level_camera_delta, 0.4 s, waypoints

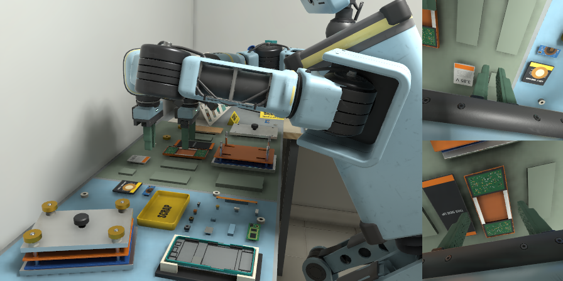R -61 407 1092, 0 100 0, -18 0 -98, 82. L -167 371 955, 0 100 0, -21 0 -98, 14. Base. Camera 1221, 1 35 94, 100 -3 0

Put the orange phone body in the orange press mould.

R500533500500499500500
